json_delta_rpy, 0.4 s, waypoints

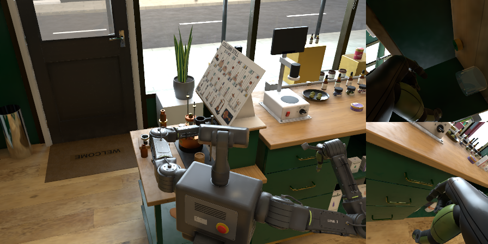R 479 -312 175, 17 3 -98, 97 18 17, 40, tips 15 9 124, 15 85 125, 6 43 74, -10 40 66, -22 40 60. L 743 285 106, 74 58 -33, -63 78 -5, 42, tips 15 -8 124, 15 -86 125, 7 -44 74, -10 -40 66, -21 -39 60. Base. Camera -838 -277 1074, 78 38 -50, 44 -90 -1

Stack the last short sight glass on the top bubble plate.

{"right": {"position": {"x": -0.1, "y": -0.1, "z": 0.0}, "rotation": {"roll": 0.1, "pitch": 0.0, "yaw": 0.0}, "thumb": {"thumb_x": 0.0, "thumb_y": -0.7, "thumb_z": 0.0}, "index": {"index_x": 0.0, "index_y": -0.2, "index_z": 0.0}, "middle": {"middle_x": 0.0, "middle_y": 0.0, "middle_z": 0.1}, "ring": {"ring_x": 0.0, "ring_y": -0.1, "ring_z": -0.5}, "little": {"little_x": 0.1, "little_y": 0.0, "little_z": 0.1}}, "left": {"position": {"x": 12.4, "y": 4.3, "z": -38.7}, "rotation": {"roll": -3.4, "pitch": 6.8, "yaw": 7.7}, "thumb": {"thumb_x": 0.1, "thumb_y": 0.4, "thumb_z": 0.0}, "index": {"index_x": 0.0, "index_y": -0.2, "index_z": 0.0}, "middle": {"middle_x": 0.0, "middle_y": 0.0, "middle_z": -0.5}, "ring": {"ring_x": -0.1, "ring_y": 0.2, "ring_z": -0.8}, "little": {"little_x": 0.6, "little_y": -0.1, "little_z": -0.6}}}
